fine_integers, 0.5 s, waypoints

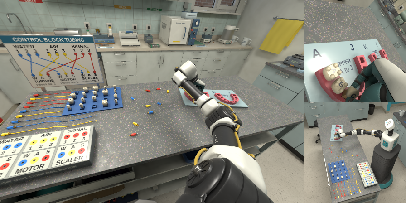R 325 -743 940, -17 1 -99, -20 -98 2, 8, tips 16 31 124, 16 63 125, 7 45 62, -10 43 56, -22 42 51. Base. Head -46 35. Camera 98 -69 1385, 51 -58 -63, -71 -70 6
32485,-74274,93989,31100,-3203,-2625,809,1570,3087,12437,1612,6299,12532,682,4494,6239,-1021,4326,5577,-2201,4197,5055,0,0,0,-7994,6182

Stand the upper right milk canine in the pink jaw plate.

32485,-74274,92589,31110,-3180,-2630,0,1670,4599,12005,1805,4813,12060,683,4496,6231,-1033,4349,5563,-2086,4022,5206,-38,-49,-5,-7986,6179
